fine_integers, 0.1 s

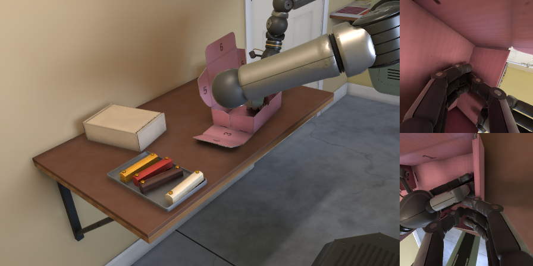R 547 -120 80, 0 33 -94, 5 -94 -33, 0, tips 0 -12 146, 23 1 144, 0 1 144, -23 0 144. L 584 -109 24, 32 -72 -61, 26 -56 79, 0, tips 0 8 145, 23 1 145, 0 -4 147, -23 0 145. Base. Camera -146 1100 695, 57 -66 -49, -79 -61 -8
54721,-12021,7957,-28020,-703,-99,0,0,-1157,14562,2303,92,14389,0,143,14413,-2303,3,14361,58375,-10856,2386,21897,4729,2160,0,0,835,14491,2303,80,14454,0,-393,14655,-2303,5,14461,0,0,0

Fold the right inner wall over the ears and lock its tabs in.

54499,-12233,6277,-27926,-638,71,0,0,-725,14364,2303,545,14630,0,943,14613,-2303,449,14562,58391,-10610,1894,21973,4745,2148,39,0,388,14271,2303,-112,14584,0,-313,14558,-2303,-205,14587,6,1,1
